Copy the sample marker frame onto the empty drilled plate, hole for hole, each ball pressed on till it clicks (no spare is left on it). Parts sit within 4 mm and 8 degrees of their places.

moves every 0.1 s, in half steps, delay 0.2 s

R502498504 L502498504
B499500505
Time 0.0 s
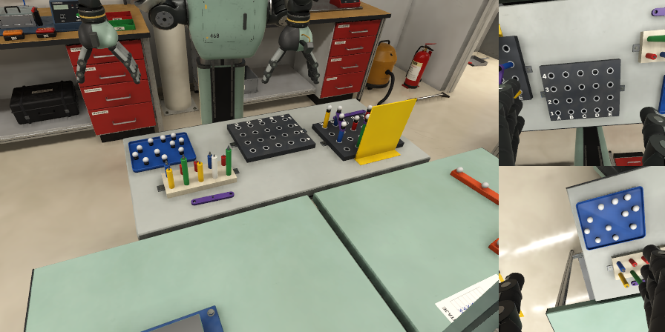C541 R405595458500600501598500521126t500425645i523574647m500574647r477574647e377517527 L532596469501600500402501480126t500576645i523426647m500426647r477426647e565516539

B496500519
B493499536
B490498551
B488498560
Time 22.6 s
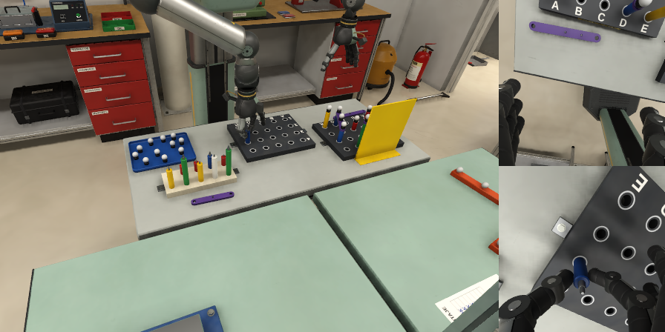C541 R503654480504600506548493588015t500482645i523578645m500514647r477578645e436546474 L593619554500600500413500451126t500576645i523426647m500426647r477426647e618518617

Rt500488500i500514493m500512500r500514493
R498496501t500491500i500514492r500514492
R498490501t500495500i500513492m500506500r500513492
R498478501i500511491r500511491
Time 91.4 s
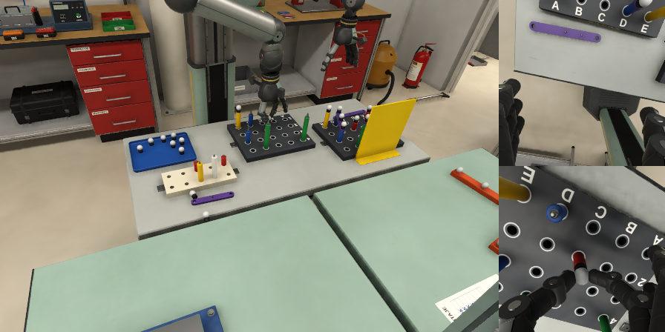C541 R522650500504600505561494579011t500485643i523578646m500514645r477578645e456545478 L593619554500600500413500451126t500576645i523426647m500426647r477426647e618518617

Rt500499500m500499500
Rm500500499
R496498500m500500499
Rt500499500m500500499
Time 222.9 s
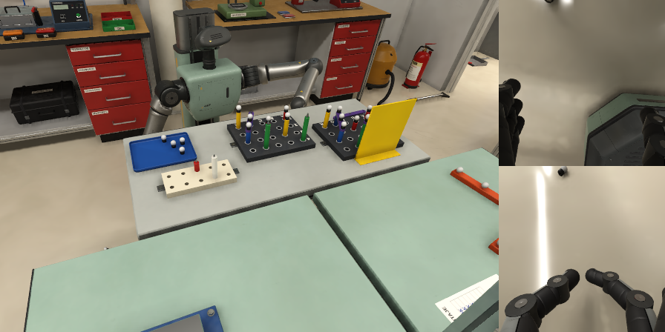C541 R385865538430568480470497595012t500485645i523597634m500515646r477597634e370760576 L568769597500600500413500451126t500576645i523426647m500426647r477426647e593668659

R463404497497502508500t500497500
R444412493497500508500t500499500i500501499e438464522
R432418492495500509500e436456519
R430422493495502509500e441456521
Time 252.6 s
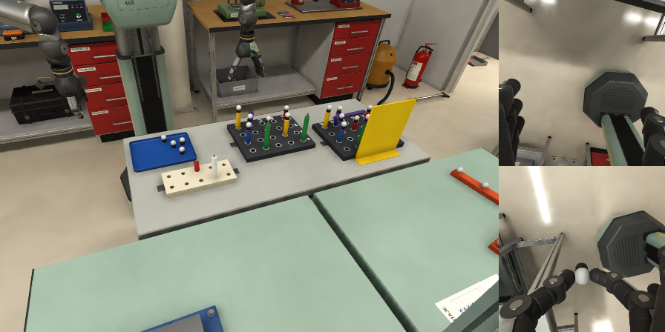C541 R351648496497600507465493594014t500484645i523586642m500516646r477582643e285560508 L501641571500600500413500451126t500576645i523426647m500426647r477426647e526542634

R501454502e504456498 L499454503e500456496
R499452503e504454498 L500452500e498454496
R498460501e504462498 L501460502e500460496
R498460501e504462498 L499460503e500460496
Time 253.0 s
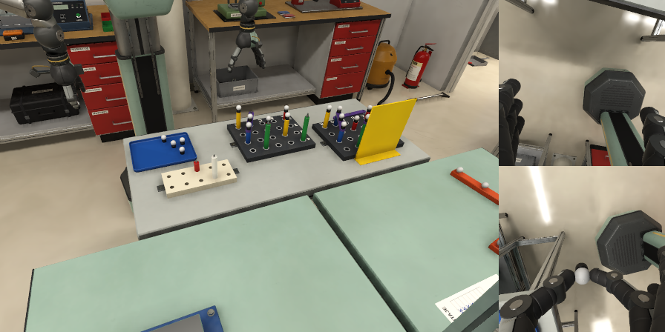C541 R351638496497600507465493594014t500484645i523586642m500516646r477582643e285550508 L501631571500600500413500451126t500576645i523426647m500426647r477426647e526532634

R499458503e504458498 L499458503e500458496
R499460503e505456496 L498462501e499458494
R499472503e505464496 L499472503e501466493
R501482502e506480495 L499482503e500478496
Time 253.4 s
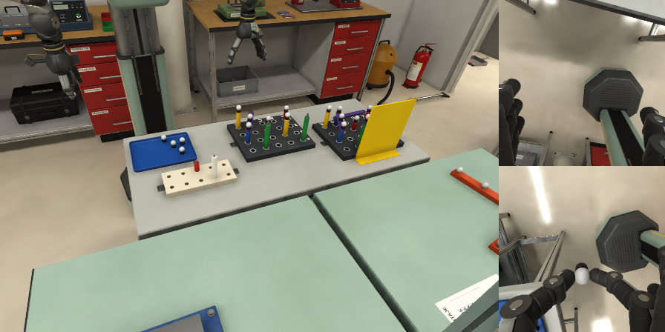C541 R351628496497600507465493594014t500484645i523586642m500516646r477582643e285541508 L501622571500600500413500451126t500576645i523426647m500426647r477426647e526523634

hold
hold
hold
hold
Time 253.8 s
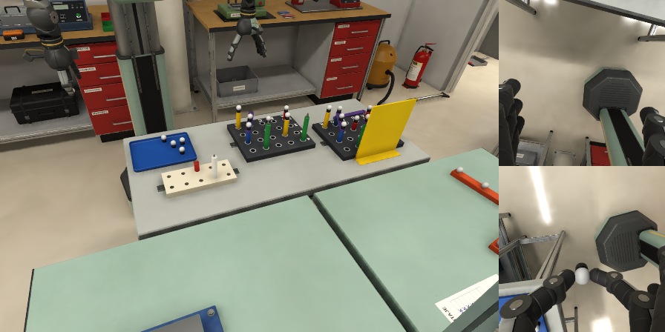C541 R352626496497600507465493594014t500484645i523586642m500516646r477582643e286536508 L501620571500600500413500451126t500576645i523426647m500426647r477426647e526518634

hold
B501502500
B503507500
B507514500
R503498503 B510521501
B513527501
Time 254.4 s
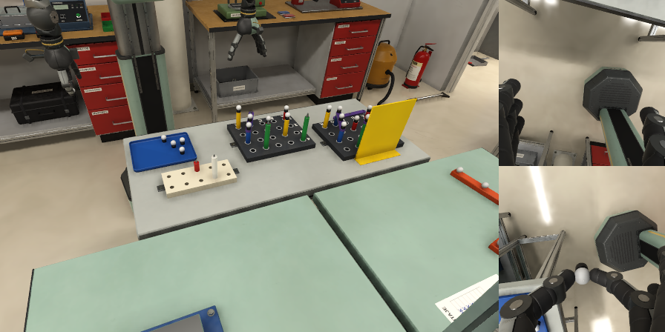C541 R352626496498600507465493594014t500484645i523586642m500516646r477582643e287536508 L501619571501600500413501451126t500576645i523426647m500426647r477426647e527518634

B516534501
R502496504 B519539501
B521543502
B523548502
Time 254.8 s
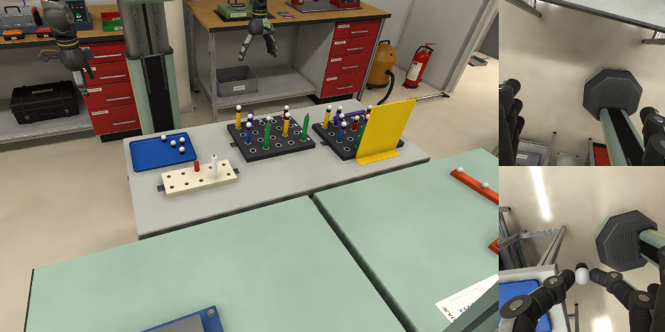C541 R365626496498600507465493593014t500484645i523586642m500516646r477582643e300536509 L514619572500600500413500451126t500576645i523426647m500426647r477426647e540518635

B525553502
B527556502
L503500503 B529559502
B530562502
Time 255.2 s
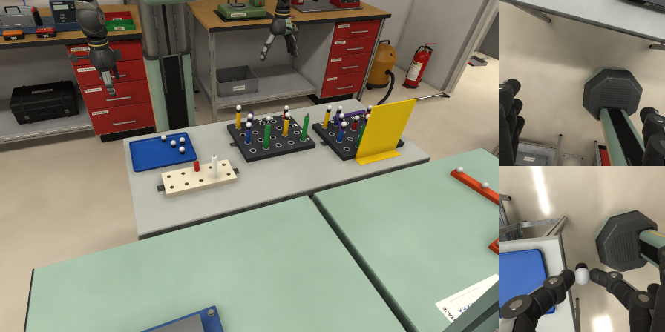C541 R388626498498600507465493593014t500484645i523586642m500516646r477582643e323536510 L537619574501600500413501451126t500576645i523426647m500426647r477426647e562518637

B530564502
B531565502
B531564502
B531563503
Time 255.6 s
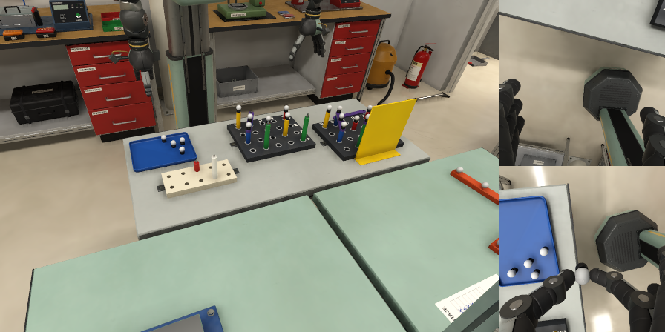C541 R423626500497600507464493593014t500484645i523586642m500516646r477582643e362536512 L572619578500600500413500450126t500576645i523426647m500426647r477426647e600518641

B531564503
B529561502
B528559502
B527556502
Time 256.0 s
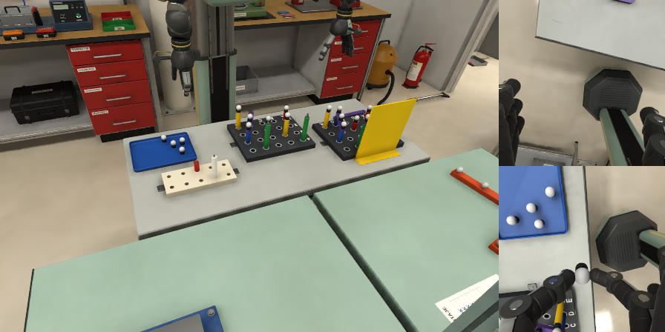C541 R452626503497600506463493593014t500484645i523586642m500516646r477582643e386536514 L599619581500600500414500449126t500576645i523426647m500426647r477426647e623518644

B525553502
B523549501
B521543501
B519539501
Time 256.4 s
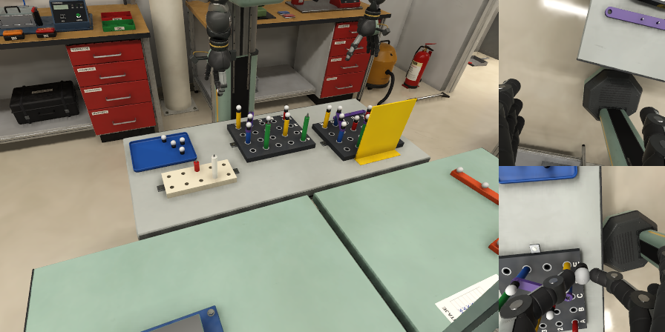C541 R480626505497600506463493593014t500484645i523586642m500516646r477582643e414536516 L627620585500600500414500449126t500576645i523426647m500426647r477426647e650518648

B516533501
B513527501
B510521501
B507514501
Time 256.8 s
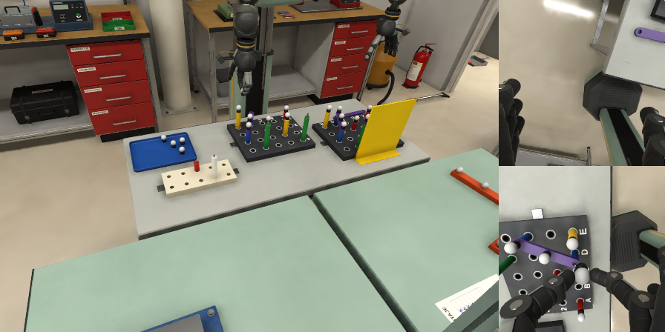C541 R502626507497600506463493592014t500484645i523586642m500516646r477582643e436536518 L649620587500600500414500449126t500576645i523426647m500426647r477426647e672518651

B504508500
hold
hold
hold
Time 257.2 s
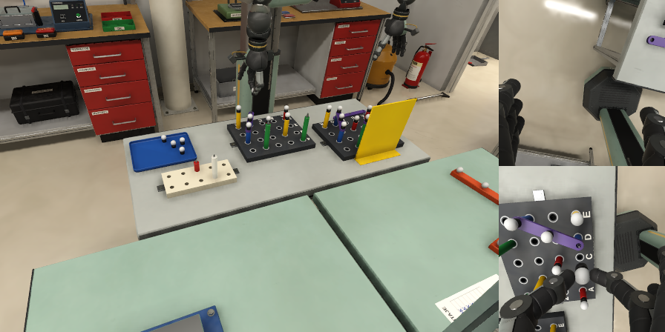C541 R508626508497600506462493592014t500484645i523586642m500516646r477582643e441536518 L655620588500600500414500448126t500576645i523426647m500426647r477426647e677518651

hold
hold
hold
hold
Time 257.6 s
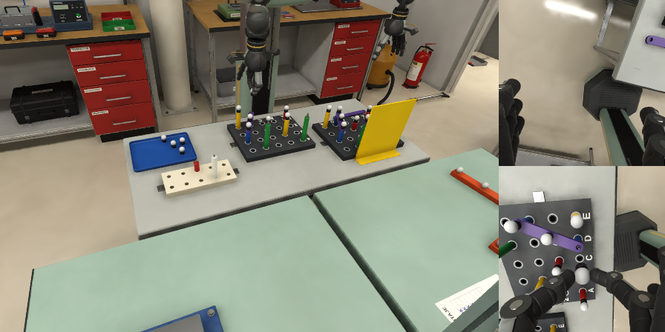C541 R507626508497600506462493592014t500484645i523586642m500516646r477582643e441536518 L654619588500600500414500449126t500576645i523426647m500426647r477426647e677518651

hold
hold
R496516502
R496534500e508500494 Le500502496
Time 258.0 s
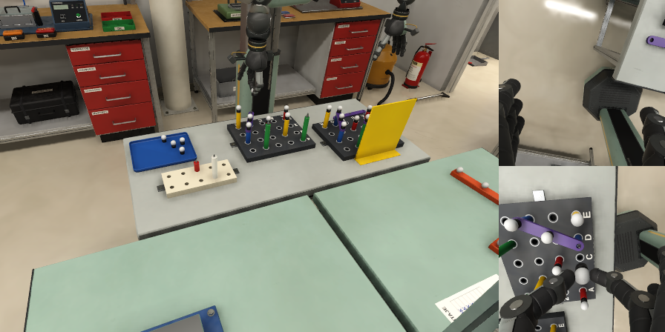C541 R507626508497600506462493592014t500484645i523586642m500516646r477582643e441536518 L654619588500600500414500449126t500576645i523426647m500426647r477426647e677518651

R496546500e510502493
R496546500
R494538501
R495524503
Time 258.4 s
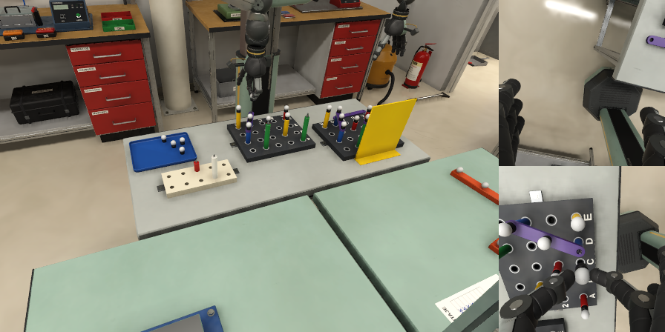C541 R507632507497600507462493592014t500484645i523586642m500516646r477582643e442537517 L654619588500600500414500449126t500576645i523426647m500426647r477426647e677518651

R496510502
R498500501498500501500
hold
R501498502
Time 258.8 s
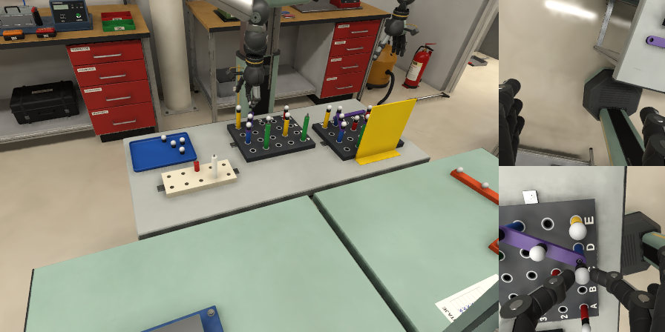C541 R506638507497600507462493592014t500484645i523586642m500516646r477582643e442539517 L654619588500600500414500449126t500576645i523426647m500426647r477426647e677518651

hold
hold
hold
R498498505
hold
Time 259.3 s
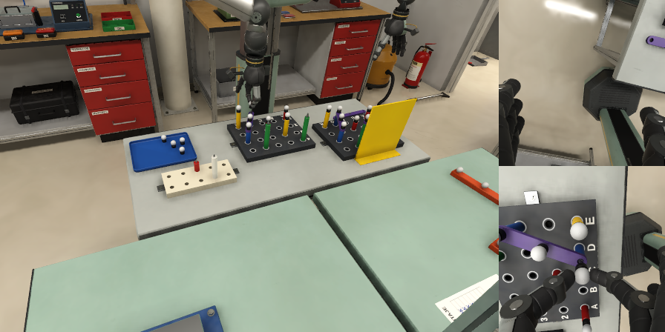C541 R506638507497600506462493592014t500484645i523586642m500516646r477582643e442539517 L654619588500600500414500449126t500576645i523426647m500426647r477426647e677518651

hold
hold
R500508500
R502516499
R503516501
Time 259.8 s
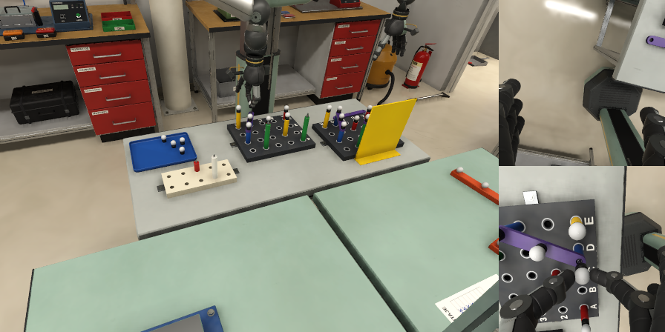C541 R506638508497600506462493592014t500484645i523586642m500516646r477582643e442539517 L654619588500600500414500449126t500576645i523426647m500426647r477426647e677518651

R501514502
R499514503
R499514503
R498508501
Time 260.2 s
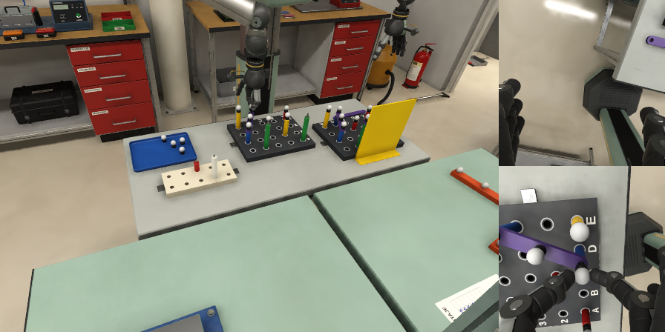C541 R506642507497600506462493592014t500484645i523586642m500516646r477582643e443540516 L654619588500600500414500449126t500576645i523426647m500426647r477426647e677518651

hold
hold
Rt500507497i500501499m500489496r500502499
Rt500515494i500502499m500477490r500503499
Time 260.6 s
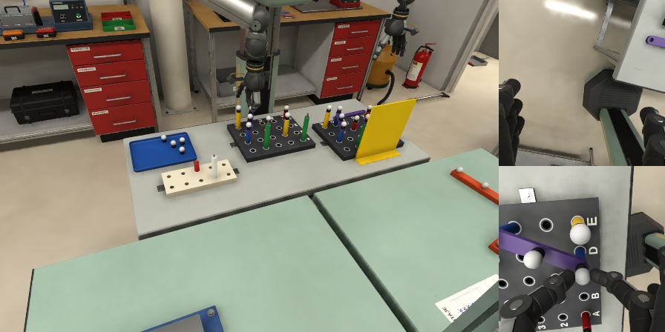C541 R506644507497600506462493592014t500484644i523586641m500516646r477583643e444541516 L654619588500600500414500449126t500576645i523426647m500426647r477426647e677518651

Rt500523489i500501499m500466481r500502499
Rt500524487i500498501m500463478r500498501
Rt500524488i500498501m500464479r500495502
Rt500523488i500496502m500465480r500495502
Rt500522489i500496502r500496502
hold
Ri500496502
hold
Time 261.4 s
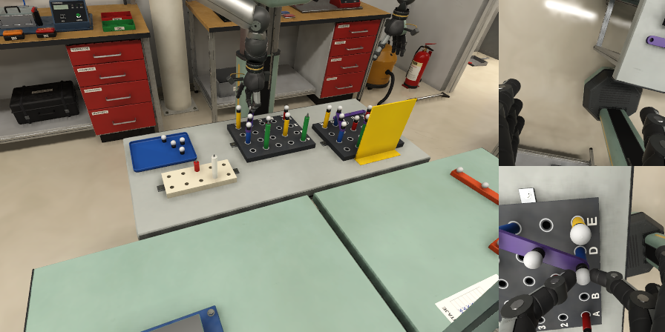C541 R506644507497600506462493592012t500486644i523583643m500515646r477579644e444541516 L654619588500600500414500449126t500576645i523426647m500426647r477426647e677518651

hold
R499510503
R499518503t500521489i500498501m500466481r500499500
R497524503
R497530503t500523489m500463479
Rt500525487m500459475
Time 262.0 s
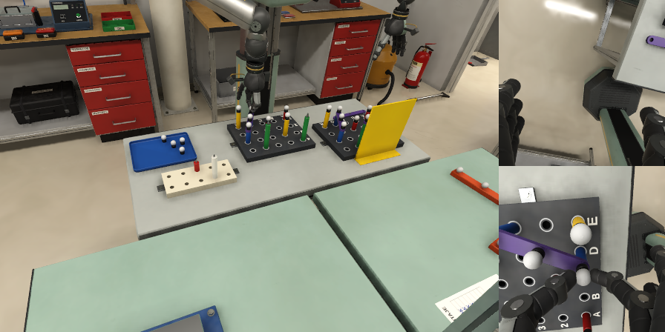C541 R506644507497600506462493592012t500486643i523580645m500516646r477578645e444541516 L654619588500600500414500449126t500576645i523426647m500426647r477426647e677518651

Rt500529483m500453468
R495512504t500531481m500451464
R495498504t500531481m500450464
R497498503m500450463
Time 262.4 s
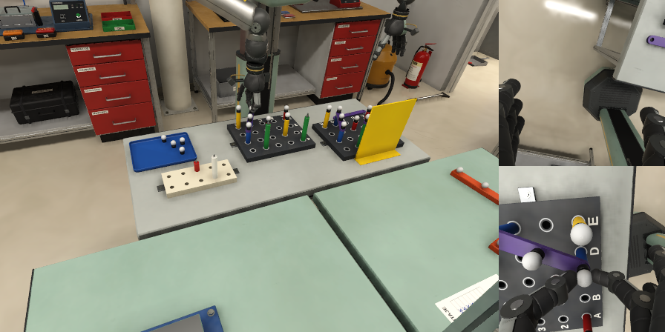C541 R506645507497600506462494592011t500487642i523579645m500516645r477577645e444541516 L654620588500600500414500449126t500576645i523426647m500426647r477426647e677518651

Rt500532480
hold
hold
hold
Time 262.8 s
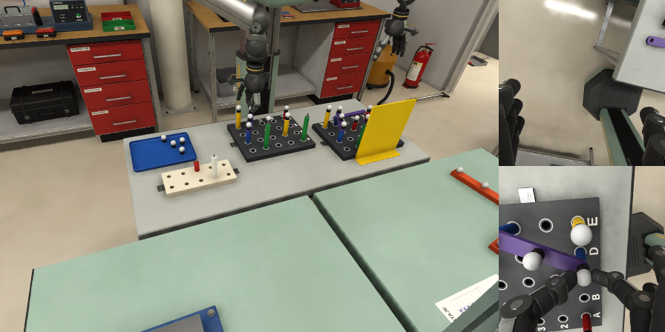C541 R506644507497600506462493592011t500487643i523579645m500516645r477577645e444541516 L654620588500600500414500449126t500576645i523426647m500426647r477426647e677518651

hold
R498496501
R498492501
hold
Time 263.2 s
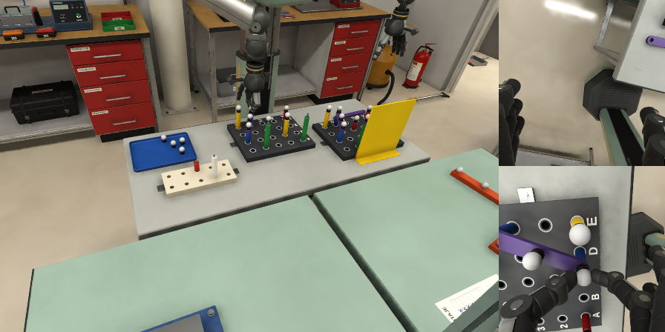C541 R506644507497600506462493592011t500487643i523579645m500516645r477577645e444541516 L654619588500600500414500449126t500576645i523426647m500426647r477426647e677518651

hold
hold
R499502503
R499508503
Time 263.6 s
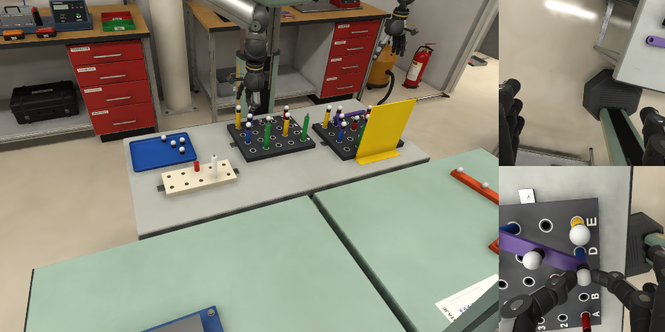C541 R506644507497600506462493592011t500487643i523579645m500516645r477577645e444541516 L654619588500600500414500449126t500576645i523426647m500426647r477426647e677518651

hold
R499502503
hold
hold
Rt500517492m500471486
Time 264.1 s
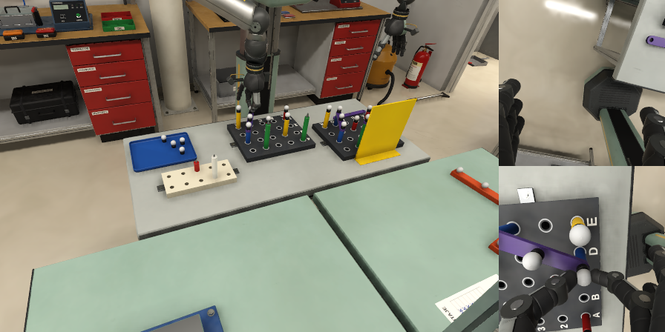C541 R506644507497600506462493592011t500487643i523579645m500516645r477577645e444541516 L654619588500600500414500449126t500576645i523426647m500426647r477426647e677518651

R499500503t500499500m500499500
Rm500500501
hold
Rt500500499m500500499
Rt500499500i500502499m500500499r500502499
Rt500494500i500504498m500504499r500505498
Rt500488501i500513492m500508500r500514493
R498496501t500487502i500517490m500509501r500515492
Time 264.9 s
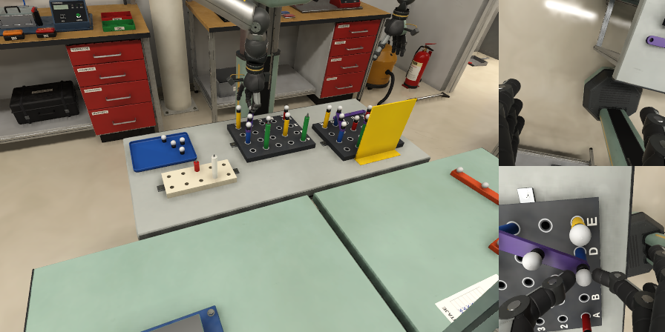C541 R506645507497600506462493592018t500483643i523580644m500519646r477579644e444541516 L654619588500600500414500449126t500576645i523426647m500426647r477426647e677518651

R498490501t500492502i500517489m500505501r500513492
R499480503i500512491r500512491
R496470502r500510492
R481460493i500504496
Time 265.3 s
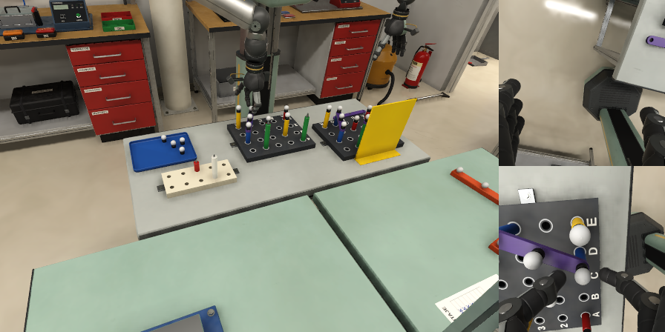C541 R506643507497600506462493592036t500473645i523597634m500527646r477593636e444541516 L654619588500600500414500449126t500576645i523426647m500426647r477426647e677518651

R459460484
R432478472
R413500463r500501499
R406516460
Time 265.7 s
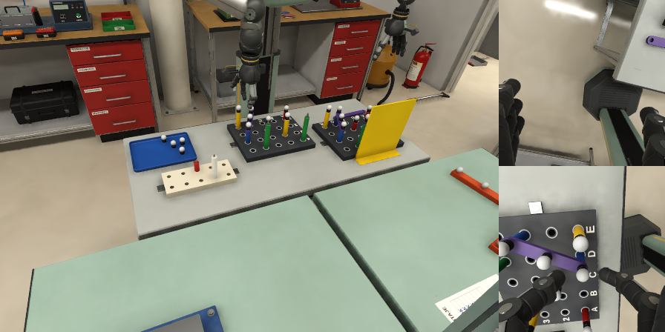C541 R500636505497600506462493592037t500472645i523598633m500527646r477601630e439539520 L654619588500600500414500449126t500576645i523426647m500426647r477426647e677518651

R408524459
R410530462
R411532464
R410532462
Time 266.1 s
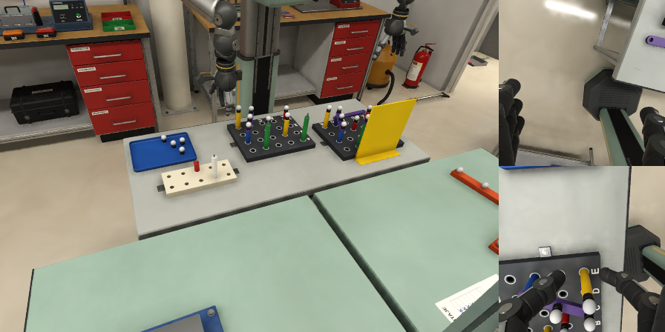C541 R480640496497600507462493592037t500472645i523598633m500527646r477602629e428539529 L654619588500600500414500449126t500576645i523426647m500426647r477426647e677518651

R412532462498500501500
R410534462
R415534464
R429532471
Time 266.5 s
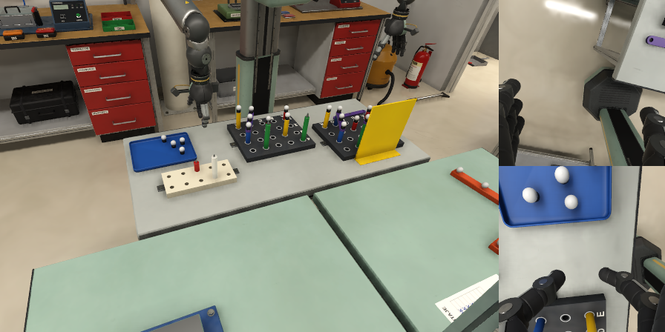C541 R461648487497600507462492592037t500472645i523598633m500527646r477602629e424540533 L654619588500600500414500449126t500576645i523426647m500426647r477426647e677518651

R441530477499500503500
R462522485
R479514492
R490506498
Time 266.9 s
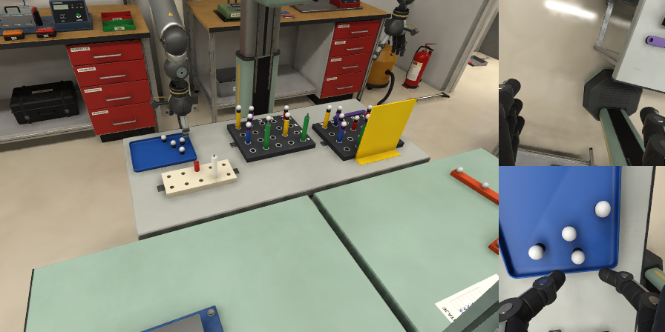C541 R446655481497600507462492592037t500472645i523598633m500527646r477602629e425541533 L654619588500600500414500449126t500576645i523426647m500426647r477426647e677518651

hold
R502498504
hold
hold
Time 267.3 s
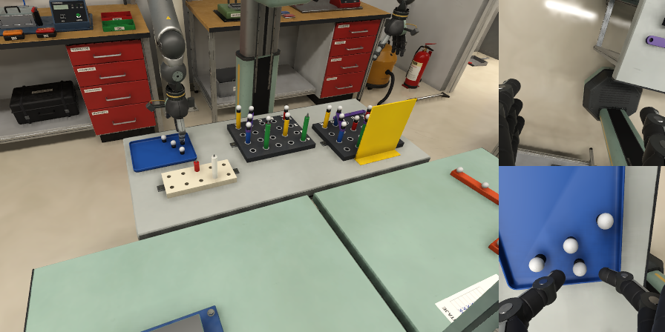C541 R444657480497600507463492592037t500472645i523598633m500527646r477602629e426542532 L654619588500600500414500449126t500576645i523426647m500426647r477426647e677518651

hold
hold
R503498501
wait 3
R504516505t500504500m500497500
R508534507t500505500m500495500
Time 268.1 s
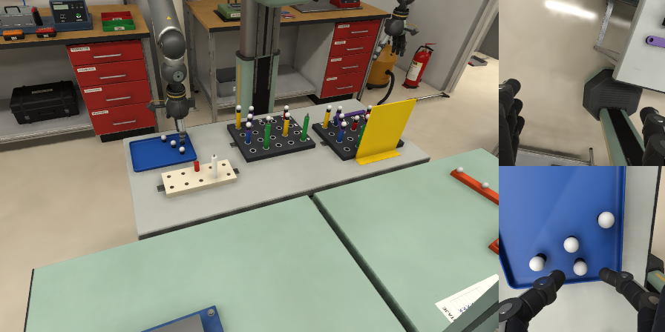C541 R445657480497600507463492592037t500472645i523598633m500527646r477602629e426542532 L654619588500600500414500449126t500576645i523426647m500426647r477426647e677518651

R507530506t500505500
R501514502t500505500m500495500
Rt500505500m500495500
R500498504t500505500m500495500
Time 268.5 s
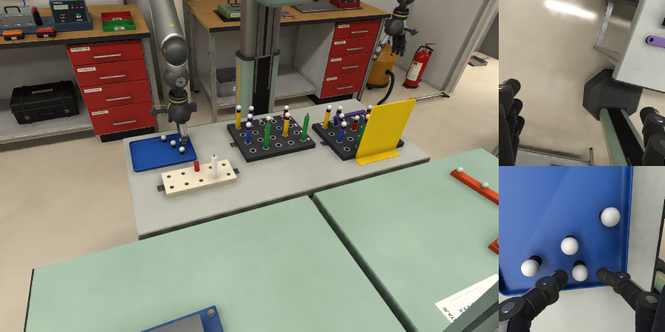C541 R446662480497600507463492592029t500476645i523598633m500523646r477602629e428543530 L654619588500600500414500449126t500576645i523426647m500426647r477426647e677518651

Rt500505500m500495500
Rt500505500m500495500
Rt500505500m500495500
Rt500501499m500498499
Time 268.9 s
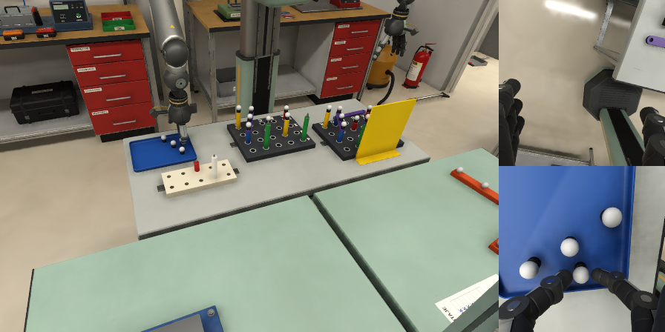C541 R446662481497600507463492592019t500481645i523598633m500517647r477602629e428544530 L654619588500600500414500449126t500576645i523426647m500426647r477426647e677518651

Rt500504498i500503498m500493497r500498502
Rt500505497i500499501m500491496r500495504
Rt500506498i500496503r500494505
Ri500494505r500494505
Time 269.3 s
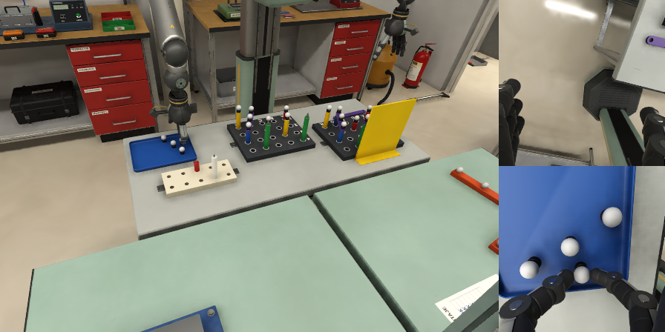C541 R446662480497600507463492592015t500483645i523599632m500516646r477602630e428543530 L654619588500600500414500449126t500576645i523426647m500426647r477426647e677518651

Ri500495504r500494505
Ri500495504r500493505
R501496502i500497502r500493504
R501484502r500493504
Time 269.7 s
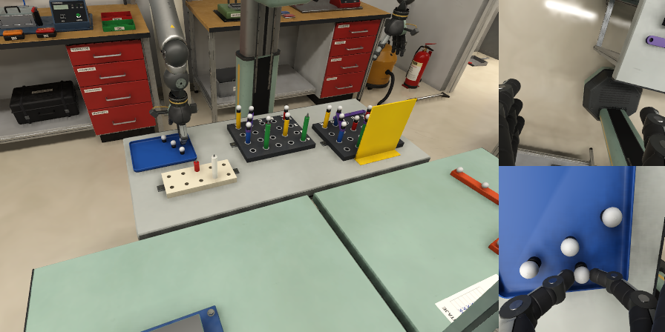C541 R446662481497600507463492592015t500483645i523594636m500515646r477595636e428544530 L654619588500600500414500449126t500576645i523426647m500426647r477426647e677518651

R501466502r500493504
R502444504500496500500i500498501
R507426506500490500500
R518412509500484500500i500497502r500497502
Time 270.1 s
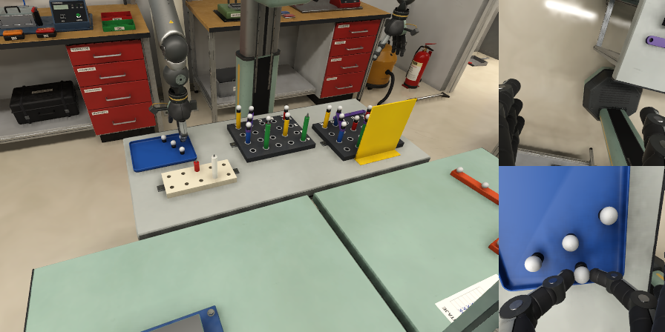C541 R446658480497600507462492592015t500483645i523591638m500515646r477586641e426543531 L654619588500600500414500449126t500576645i523426647m500426647r477426647e677518651

R530406513500480500500i500496502
R549410519500480500500
R565424525500480500500
R581446531502480499500i500497502
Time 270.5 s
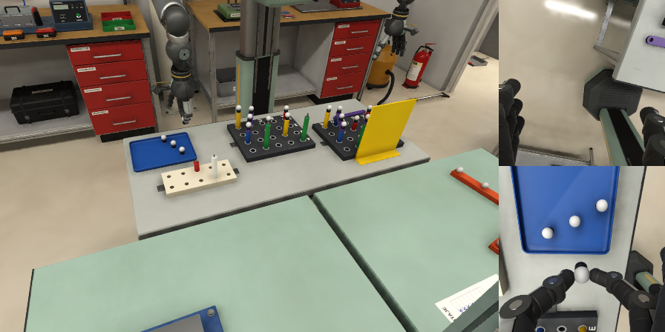C541 R451639482496600506451493587014t500483645i523587641m500515646r477583643e422539537 L654619588500600500414500449126t500576645i523426647m500426647r477426647e677518651

R591468535502480499500
R597488539502478499500
R597502539502480499500
R600510540500480500500
